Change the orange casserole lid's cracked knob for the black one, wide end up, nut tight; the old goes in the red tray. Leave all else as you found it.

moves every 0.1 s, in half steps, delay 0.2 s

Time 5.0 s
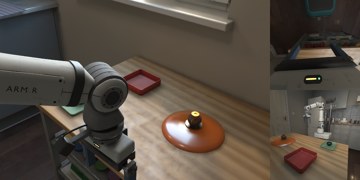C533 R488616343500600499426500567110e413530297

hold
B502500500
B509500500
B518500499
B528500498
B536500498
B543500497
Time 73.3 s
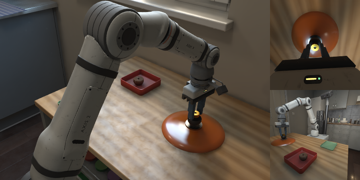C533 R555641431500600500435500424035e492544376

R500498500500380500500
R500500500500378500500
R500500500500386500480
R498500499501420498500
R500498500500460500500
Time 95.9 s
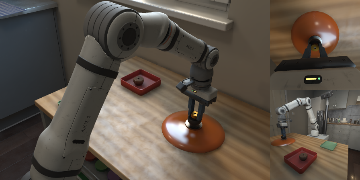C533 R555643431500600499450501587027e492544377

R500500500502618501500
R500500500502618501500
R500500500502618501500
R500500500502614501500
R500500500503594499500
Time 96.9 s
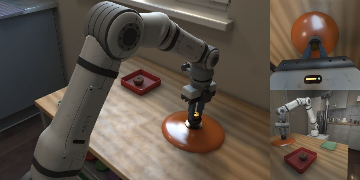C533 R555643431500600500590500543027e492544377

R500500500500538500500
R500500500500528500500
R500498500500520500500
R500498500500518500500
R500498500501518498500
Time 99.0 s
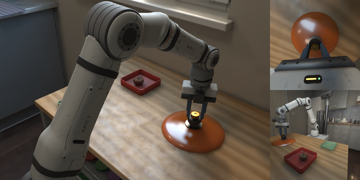C533 R555642431500600500597500478046e492544376

R488426489
R480414481
R471410474
R465420468
R462436465
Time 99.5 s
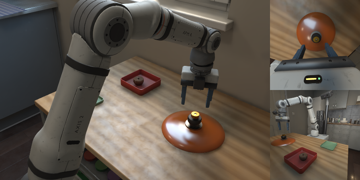C533 R551624427500600500598500478070e484539370

R466456469
R473468475
R482484486
R494494495
R500500500
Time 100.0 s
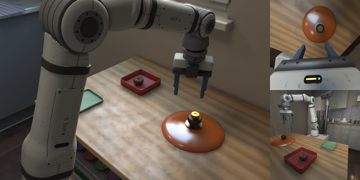C533 R544613421500600500598500478070e475534362

hold
hold
hold
hold
hold
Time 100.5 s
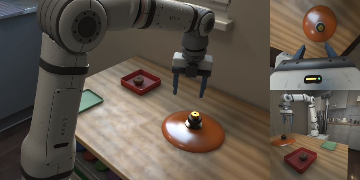C533 R544613421500600500598500478070e475534362

hold
hold
hold
hold
hold
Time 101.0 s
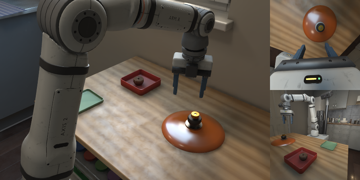C533 R544613421500600500598500478070e475534362

done
